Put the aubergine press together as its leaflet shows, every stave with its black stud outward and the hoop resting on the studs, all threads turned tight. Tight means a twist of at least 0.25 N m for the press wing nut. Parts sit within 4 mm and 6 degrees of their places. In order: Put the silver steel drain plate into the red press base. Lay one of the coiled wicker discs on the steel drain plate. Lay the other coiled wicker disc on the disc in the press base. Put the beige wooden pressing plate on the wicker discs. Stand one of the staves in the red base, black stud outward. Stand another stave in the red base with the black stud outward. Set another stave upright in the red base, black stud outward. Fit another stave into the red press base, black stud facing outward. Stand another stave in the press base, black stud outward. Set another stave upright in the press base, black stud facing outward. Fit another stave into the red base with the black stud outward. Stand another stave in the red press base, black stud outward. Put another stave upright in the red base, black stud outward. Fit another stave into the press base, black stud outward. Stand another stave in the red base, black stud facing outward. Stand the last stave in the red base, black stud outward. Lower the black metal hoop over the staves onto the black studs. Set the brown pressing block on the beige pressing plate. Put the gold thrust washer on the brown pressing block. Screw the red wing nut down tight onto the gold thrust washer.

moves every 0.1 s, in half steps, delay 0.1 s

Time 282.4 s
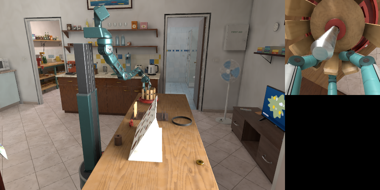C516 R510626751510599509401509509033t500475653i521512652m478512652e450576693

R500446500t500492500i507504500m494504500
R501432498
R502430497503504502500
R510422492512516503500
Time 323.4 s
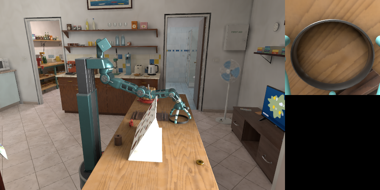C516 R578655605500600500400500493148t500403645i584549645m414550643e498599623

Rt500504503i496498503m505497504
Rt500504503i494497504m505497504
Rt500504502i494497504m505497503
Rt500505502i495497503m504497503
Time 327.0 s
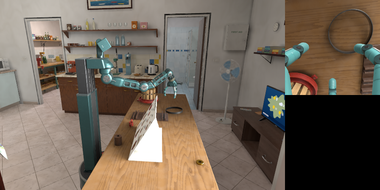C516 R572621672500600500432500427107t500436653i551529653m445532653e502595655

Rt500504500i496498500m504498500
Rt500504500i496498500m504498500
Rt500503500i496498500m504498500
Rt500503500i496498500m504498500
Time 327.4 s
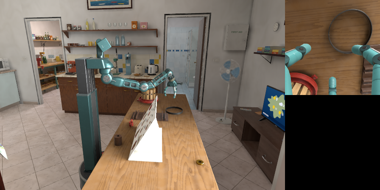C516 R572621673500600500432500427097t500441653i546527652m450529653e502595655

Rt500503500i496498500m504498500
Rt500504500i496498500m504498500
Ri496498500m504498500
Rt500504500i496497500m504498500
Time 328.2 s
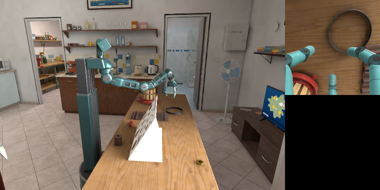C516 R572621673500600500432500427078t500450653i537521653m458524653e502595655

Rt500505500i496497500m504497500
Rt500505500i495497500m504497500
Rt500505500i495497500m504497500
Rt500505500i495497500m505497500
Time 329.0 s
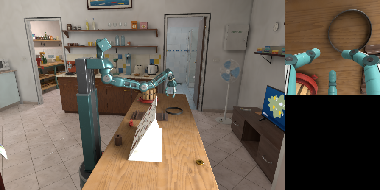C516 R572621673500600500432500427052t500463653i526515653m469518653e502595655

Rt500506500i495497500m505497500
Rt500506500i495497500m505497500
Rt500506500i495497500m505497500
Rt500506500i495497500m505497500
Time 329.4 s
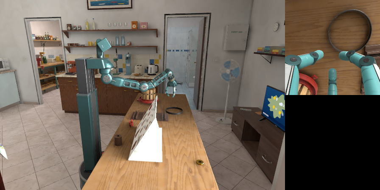C516 R572621673500600500432500427038t500471653i520512653m475515653e502595655

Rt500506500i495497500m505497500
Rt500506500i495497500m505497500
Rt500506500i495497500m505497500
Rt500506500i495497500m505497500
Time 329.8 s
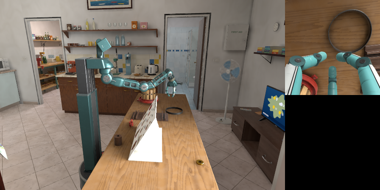C516 R572621673500600500432500427024t500478653i515508653m481511653e502595655

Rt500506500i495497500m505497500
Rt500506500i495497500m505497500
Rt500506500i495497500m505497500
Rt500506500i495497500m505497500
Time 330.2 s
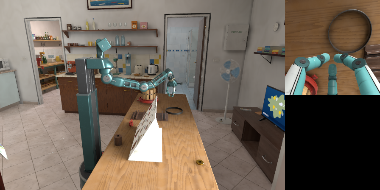C516 R572621673500600500432500427011t500486653i509505653m486508653e502595655

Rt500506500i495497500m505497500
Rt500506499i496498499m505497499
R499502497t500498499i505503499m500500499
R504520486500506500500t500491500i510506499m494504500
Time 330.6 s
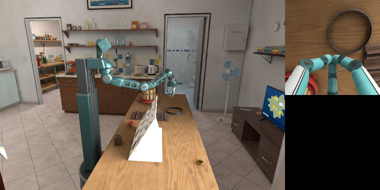C516 R572621672500600500432500427002t500490653i507504653m491505653e502595655

R509540475500514500500t500486500i514508499m489507500
R513562461500520500500t500483500i516509500m485509500
R515576450500524500500t500485500i514508500m486508500
R514584445500526500500
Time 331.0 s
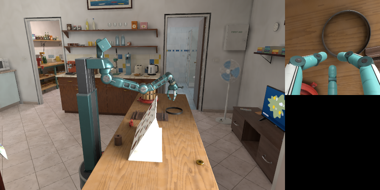C516 R574633665499600500422499437038t500472653i523513652m477513652e500601651

R511582448500526500500
R509568456498522499500
R507552467499518497500
R505528482
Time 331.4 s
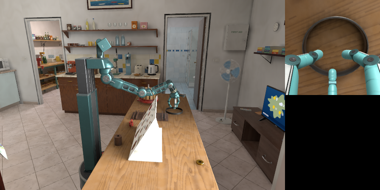C516 R576648655500600500413500451048t500468653i528516652m472516653e498608647

hold
hold
R499500502
hold
hold
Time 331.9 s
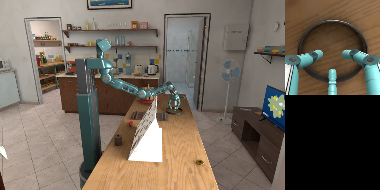C516 R577649654500600500413500451048t500468653i528516652m472516653e497609647

Rt500495500i505503500m495503500
Rt500489500i510506500m490506500
Rt500484500i514508500m486508500
Rt500483500i516509500m485509500
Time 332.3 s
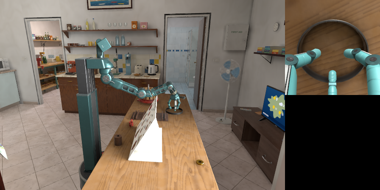C516 R577649655500600500413500451068t500457653i536521652m464521653e497609647

Rt500482500i516509500m484509500
Rt500482500i516510500m484509500
Rt500482500i516509500m484509500
Rt500482500i516509500m484509500
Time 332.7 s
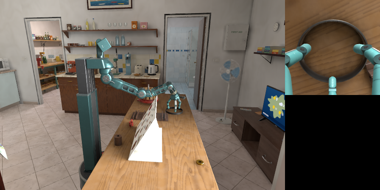C516 R577649655500600500413500451113t500435653i555532653m444532653e497609647

Rt500483499i516509499m484509499
Rt500485498i516509497m484509497
Rt500485495i516509494m484509494
Rt500484492i516509491m484509491
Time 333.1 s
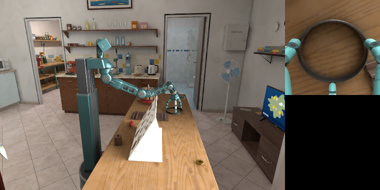C516 R577649655500600500413500451148t500414651i575543650m425543651e497609647

Rt500481488i516509489m484509489
Rt500484487i515509489m485509489
Rt500489490
Rt500495495
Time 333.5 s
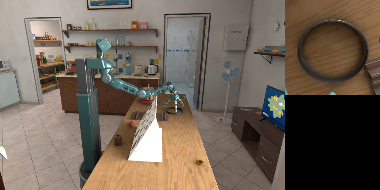C516 R577649655500600500413500451148t500395638i591553640m409553640e497609647

hold
Rt500502502i498499501m501499500
R500516500t500506506i495497503m505497503
R500536500t500506505i495497503
R498534499t500505504i495497503m505497503
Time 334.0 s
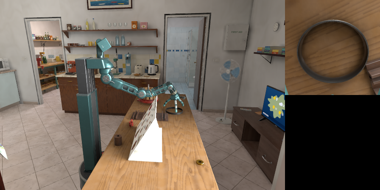C516 R577652655500600500413500451148t500396639i590552640m409553639e497610647

R500514500t500505504i496498503m504497503
Ri495497504m504498503
Rt500504503m505497504
Rt500504503i496498504m505497504
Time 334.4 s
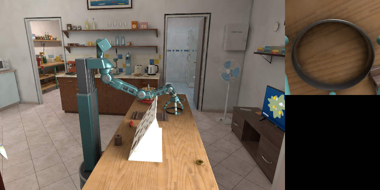C516 R577655655500600500413500451148t500401644i585549644m413550643e496611647

Rt500504503i496498503m505497504
Rt500504502i496498503m504498503
Rt500504503i495497504m504498503
Rt500504502m504498503
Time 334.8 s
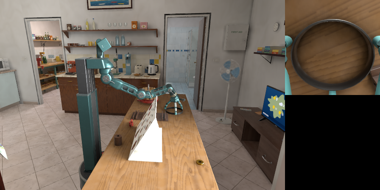C516 R577655655500600500413500451148t500406647i581547647m419547647e496611647

Rt500503502i495497503m504498503
Rt500504502i499500500m504497503
Rt500500499i495497503m503498502
Rt500507502i486492506m512493505
Rt500513504i476486508m521488507
Rt500517505i473485508m525486507
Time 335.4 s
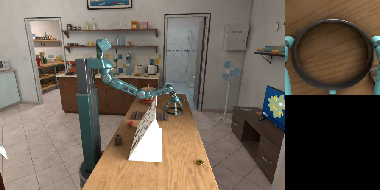C516 R577655654500600500413500451148t500410648i578545649m422545649e496610647

Rt500516505
Rm523487507
hold
R500492500
R500470500
R500446512500498500500
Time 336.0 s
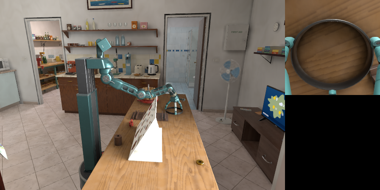C516 R577653655500600500413500451148t500411649i577545650m423544649e497610647

R495432535500490500500
R489432566500482500500
R484440596500474500500
R479446617500468500500
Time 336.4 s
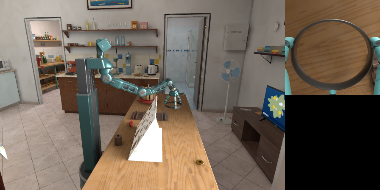C516 R575641664500600500417500444148t500411649i577545650m423544649e498606650

R474450623500464500500
R472450624500466500500
R467452623502466501500
R465454620500466500500
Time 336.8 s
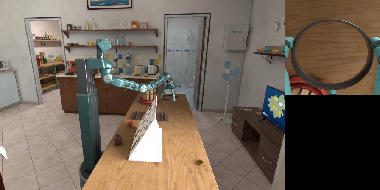C516 R569629694500600500437500423148t500411649i577545650m423544649e499599666

R465458615500468500500
R465462604502472501500
R470468581502478501500
R478476554500484500500
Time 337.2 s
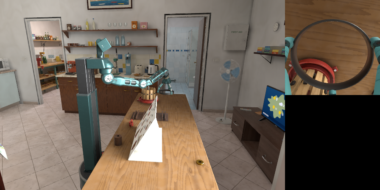C516 R562621716500600500454500411148t500411649i577545650m423544649e498591678

R488488526t500517505i476485507m522486507
R498496506i476485507m522486507
Ri476485507m521486507
Ri476485507m521486507
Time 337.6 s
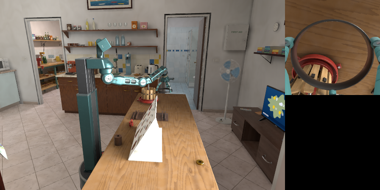C516 R561620719500600499457499410148t500411649i577545650m423544649e497589680

R498498499i476485507m521486507
Ri476485508m521486507
Ri476485508m521486507 B494500493
Ri476485508m521486507 B482500477
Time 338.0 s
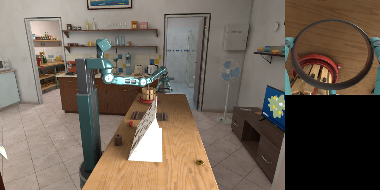C516 R560620719500600500457500410148t500411649i577545650m423544649e497589680

R498496496i476485508m521486507 B468501458
Ri476484508m521486507 B456502443
R492490495i476484508m521486507 B450503436
Ri476484508m521486507 B448503435
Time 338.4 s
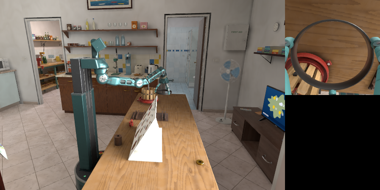C516 R552620695500600500444500417148t500411649i577545650m423544649e484589667

Ri476484508m521486507 B453503441
Ri476484508m521486507 B462502453
Ri476484508m521486507 B475501469
R504502500i476484508m521486507 B489500488
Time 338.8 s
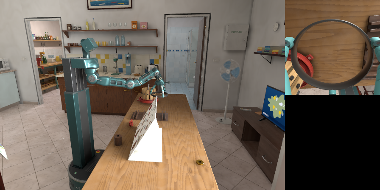C516 R541619676500600500433500426148t500411649i577545650m423544649e471589658

R505502503i476484508m521486507
Ri476484508m521486507
Ri476484508m521486507
Ri476484508m521486507
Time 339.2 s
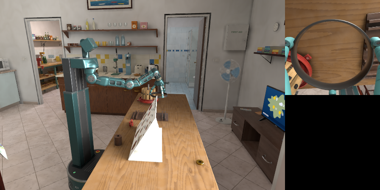C516 R541620676499600500432499427148t500411649i577545650m423544649e469589657

Ri476484508m521486507
Ri476484508m521486507
Ri477484508m520486507
Ri477484508m520486507
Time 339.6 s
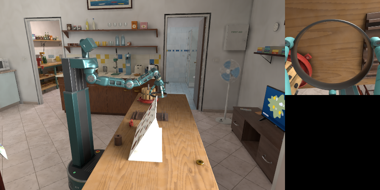C516 R541620675500600500432500427148t500411649i577545650m423544649e469589657

Ri477484508m520486507
Ri477484508m520486507
R497488512500496500500i477484508m520486507
R493472533500490500500i477484508m520486507
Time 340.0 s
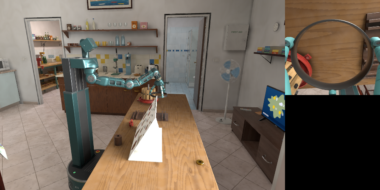C516 R540620676500600500432500427148t500411649i577545650m423544649e469589657

R489452559500484500500i477484508m520485507
R481438583500478500500i477484508m520485507
R475428600501474498500i477484508m520485507
R467430609501474498500i477484508m520485507
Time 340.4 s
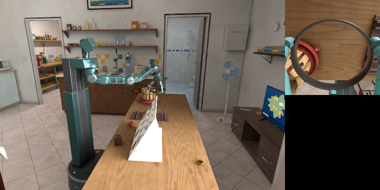C516 R538609690500600500443500418148t500411649i577545650m423544649e469581663

R459438614503470499500i477484508m520485507
R451454616504466500500i477484508m520485507
R445474617506462499500i477484508m520485507
R442494615506462499500t500517506i477484508m520485507
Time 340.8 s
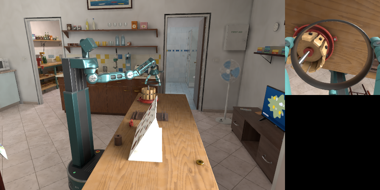C516 R529598714500600502463502407148t500411649i577545650m423544649e466570676

R447512599504466500500i477484508m520485507
R459530573502476501500i477484508m520485507
R473540547499486502500t500518505i477484507m520485506
R487546525497492501500i477484507m520485507
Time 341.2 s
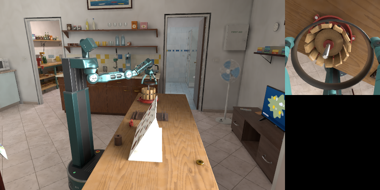C516 R518603734500600503485503401148t500411649i577545650m423544649e461572688

R493550512496494500500i477484507m520485507
R495550508497494498500i477484507m520485507
R495538508498496499500i477484507m520485507
R497518505i477484507m520485507
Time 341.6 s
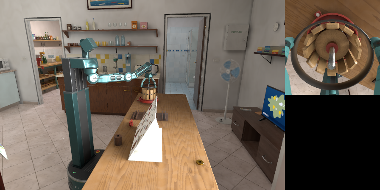C516 R517614737500600500489500401148t500411649i577544650m423544649e460579690

Ri477484507m520485507
Ri478484507m520485507
R499498497i478484507m520485507
R499506497i478484507m520485507
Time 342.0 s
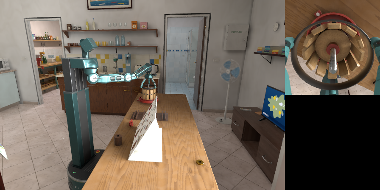C516 R517614737500600501489501401148t500411649i577544649m423544649e460579690

R499518497502500501500i477484507m520485507
R499532497i477484508m520485507
R499538497i478484507m520485507
R498540499i478484507m520485507
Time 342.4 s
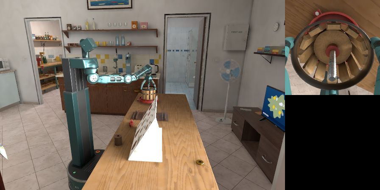C516 R517620736500600501489501401148t500411649i577545649m423544649e460584689

R498540499i478484507m520485507
R498530499i478483508m520485507
R500512500i478483508m519485507
R500500500i478483507m519485507
